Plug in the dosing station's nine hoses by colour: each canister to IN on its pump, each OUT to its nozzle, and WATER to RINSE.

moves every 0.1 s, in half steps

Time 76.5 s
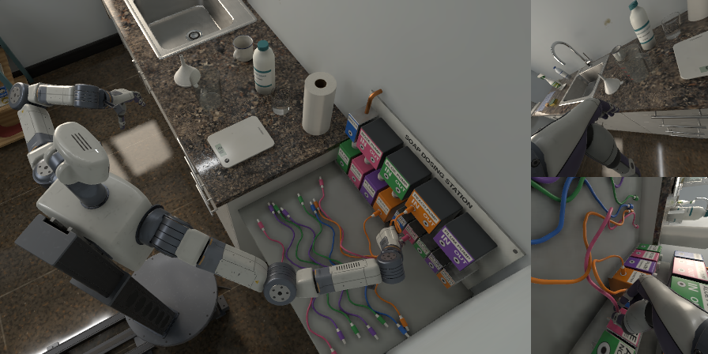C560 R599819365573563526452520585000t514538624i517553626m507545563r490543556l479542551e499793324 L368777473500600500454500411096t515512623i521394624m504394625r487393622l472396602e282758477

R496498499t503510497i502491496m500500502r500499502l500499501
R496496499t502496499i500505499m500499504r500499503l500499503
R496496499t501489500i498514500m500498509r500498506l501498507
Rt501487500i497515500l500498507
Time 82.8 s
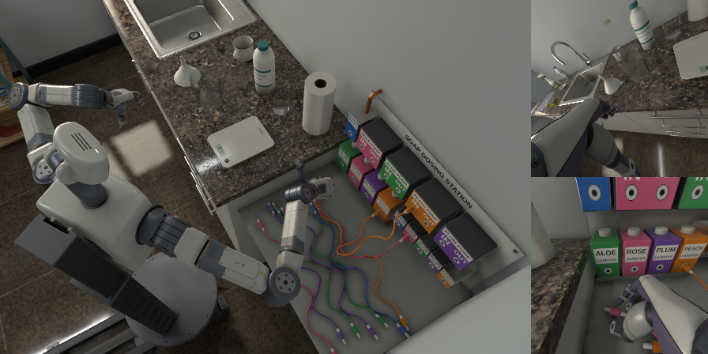C560 R537834433493581558599500512016t515525624i515568625m506543574r490540566l479539560e499788320 L368777473500600500454500411096t515512623i521394624m504394625r487393622l472396602e282758477

hold
hold
hold
R508516500501498499500
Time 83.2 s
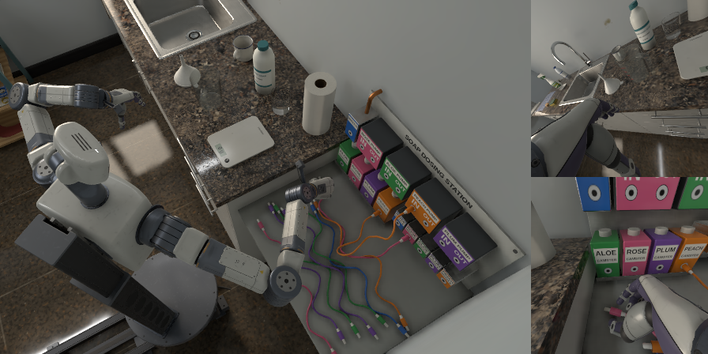C560 R538834433493581559599500512016t515525624i515568625m506543574r490540566l479539560e500786321 L368777473500600500454500411096t515512623i521394624m504394625r487393622l472396602e282758477

R516532501
R517538499 L500500500
R513532501501498501500
R506522500
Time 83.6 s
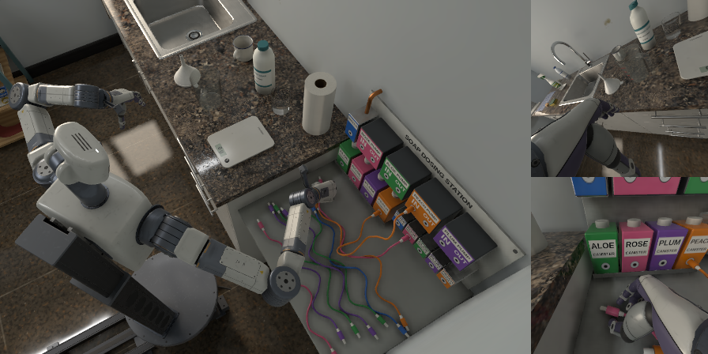C560 R540841433492580559599500514016t515525624i515568625m506543574r490540566l479539560e499790321 L368777473500600500454500411096t515512623i521394624m504394625r487393622l472396602e282758477

R501514501500500500500
hold
hold
Rt500504499i501495499
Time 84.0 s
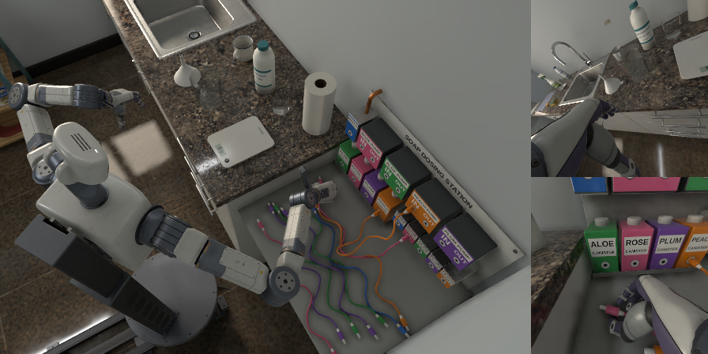C560 R540841433492580559599500514015t515525624i515568625m506543574r490540566l479539560e499791322 L368777473500600500454500411096t515512623i521394624m504394625r487393622l472396602e282758477

Rt501510498i502489498m500500497r500500498l500500498
Rt501517496i502484496r500500497l500500497
Rt499497501i499504501m500500501r500501500l499500500
Rt498492502i498509502r500500502l500500501
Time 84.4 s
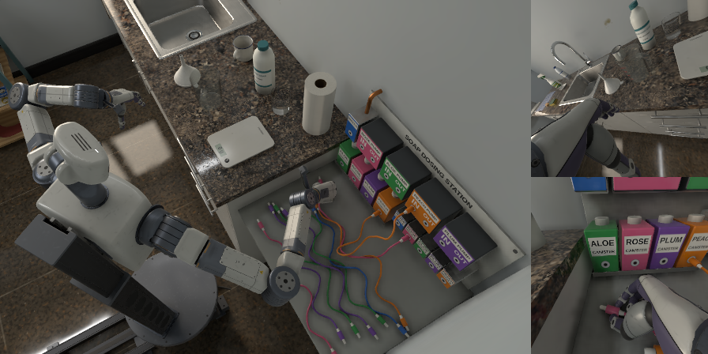C560 R540842433492580559599500514006t517531623i516562624m506543573r490540564l478539558e499791322 L368777473500600500454500411096t515512623i521394624m504394625r487393622l472396602e282758477

Rt497490502i498510502r500500502
Rt498492501i499508501
Rt498493501i499507501
hold
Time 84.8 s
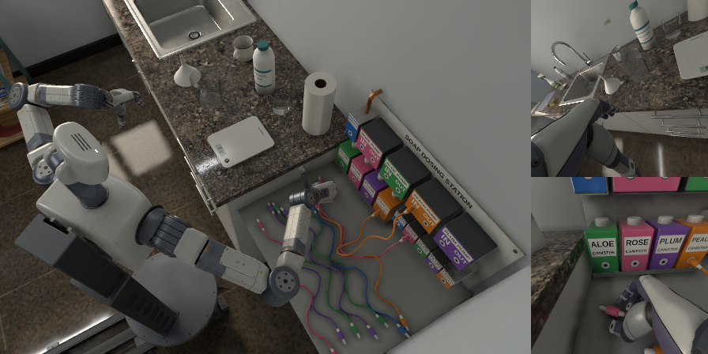C560 R541841433492580559599500513018t516523625i515570626m506543574r490540566l479539559e499791322 L368777473500600500454500411096t515512623i521394624m504394625r487393622l472396602e282758477

Rt499505500i500496500
R499506499i500493500
R499508499t499507500
Rt499506500i500493500
Rt499505499i500492499
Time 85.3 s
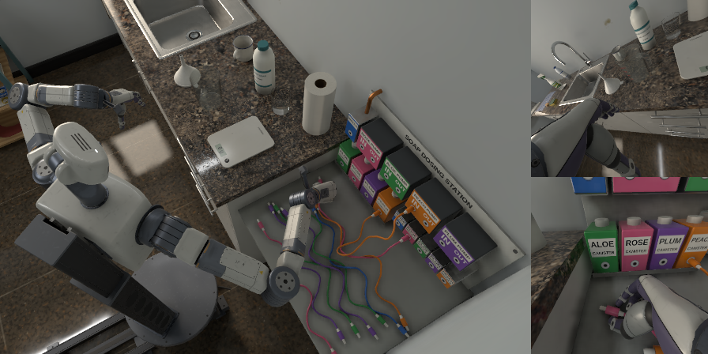C560 R541841433492580559599500513011t516529625i515566626m506543574r490540566l479539559e499791321 L368777473500600500454500411096t515512623i521394624m504394625r487393622l472396602e282758477

Rt499506499i501492499
R499508501t499506499i501492499
Rt499500500i500497499
Rt500508498i501491497m500500499r500500499l500500499
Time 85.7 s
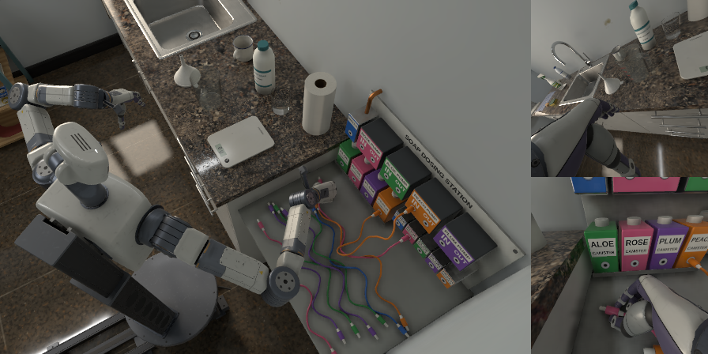C560 R540841433492580559599500513004t516532625i516560626m506543574r490540566l479539559e499791322 L368777473500600500454500411096t515512623i521394624m504394625r487393622l472396602e282758477

Rt501515495i503484494m500500497r500500497l500500498
R499490501t501520493i503480492l501500497
R497460503500500503500t501519493i503481492m500500497r500500497
R494422513508500515500t501517495i503483494m500500497r500500497l501501497
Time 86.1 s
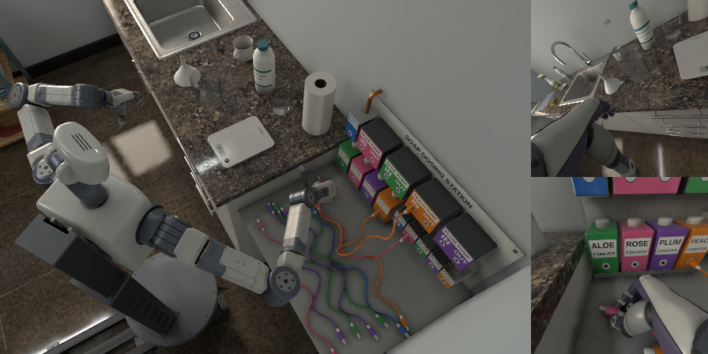C560 R540839433491580559599501513002t516533624i516558625m506543572r491540563l479539557e499789321 L368777473500600500454500411096t515512623i521394624m504394625r487393622l472396602e282758477

R486394528516502533500t501511497i502489497m500500497
R482380538521504548500t501509497i502491497m500500497r500500497l500500498
R482380541521508554500t501510497i502490497m500500497r500500497l500500498
R488386538517512556500t501509498i501491497m500500497l500500498
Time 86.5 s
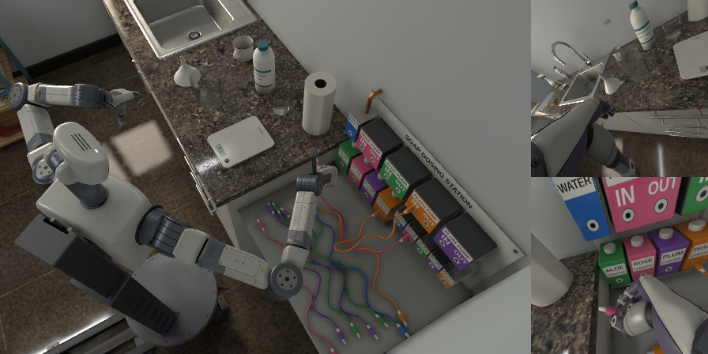C560 R537818439475569568597523512003t515533624i516558626m506544568r491540560l479540554e502784324 L368777473500600500454500411096t515512623i521394624m504394625r487393622l472396602e282758477

R493392534512516559500t501511497i501489496m500500497r499501498l500501498
R497402530505518558500t502510497i501490496m500500497
R503414524496522555500i501491497m500500497r500501499l500501499
R512434513486528549500m500501498r500501499l500501499
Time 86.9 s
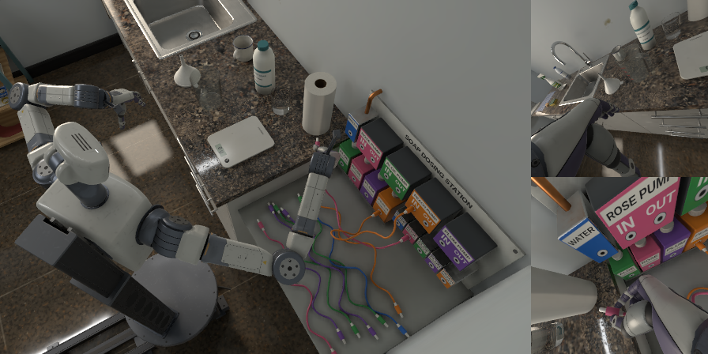C560 R536794447459549577578562502003t514533624i516558625m507544564r490541558l479541552e504787338 L368777473500600500454500411096t515512623i521394624m504394625r487393622l472396602e282758477

R521456503477534541500t504511497i502489497
R531474490469540531500t503510497i501490497m500501499r500501499l500501499
R538490475464544519500t503512497i502487496r500501499
R547504462461544505500t503514496i502485495
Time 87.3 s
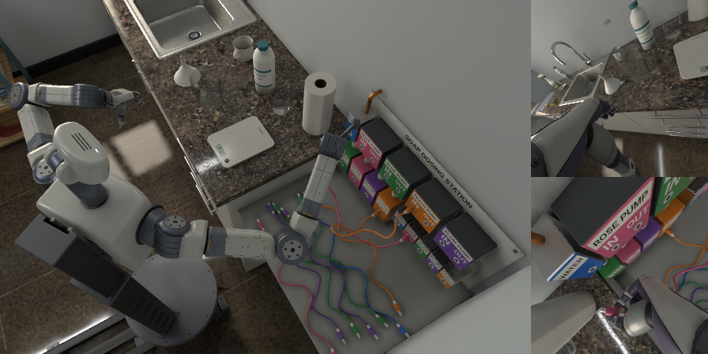C560 R540788446466552578560576475004t515533624i516559626m507545563r490541557l478542551e506782351 L368777473500600500454500411096t515512623i521394624m504394625r487393622l472396602e282758477

R554510452458544492500t504516495i503483494r499502499
R558508442461542481500t504518494i503482493
R559504434462540471500t505520493i504480492
R557496430465536464500
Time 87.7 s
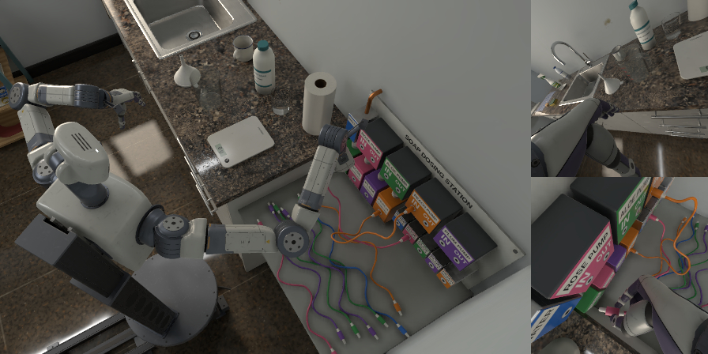C560 R554790433496576565550558436003t515534624i516558626m507545563r490543556l478542551e507778354 L368777473500600500454500411096t515512623i521394624m504394625r487393622l472396602e282758477

R554486430467534459500
R555482445474526463500i500480491
R558486474481518473500e502484513
R549492496489510485500t505516495i500483493e500488521
